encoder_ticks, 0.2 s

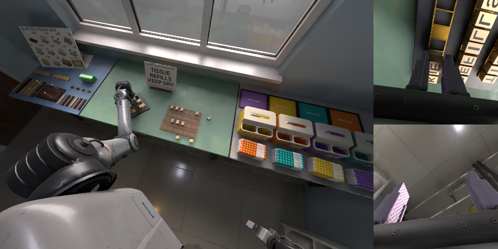R joints 8 71 -40 118 -71 -31 121, 280 -369 887, 0 0 -100, 0 100 0, 94. L joints 9 15 60 77 -9 -94 -64, 294 667 855, 0 0 -100, 21 98 0, 23. Torso joints 543. Base. Head 45 66. Camera 202 42 1653, 29 29 -91, 71 -71 0
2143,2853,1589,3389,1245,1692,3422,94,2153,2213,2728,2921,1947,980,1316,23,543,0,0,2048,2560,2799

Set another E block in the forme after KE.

2143,2853,1589,3389,1245,1691,3422,94,2151,2216,2725,2890,1948,1009,1318,0,543,0,0,2048,2559,2799
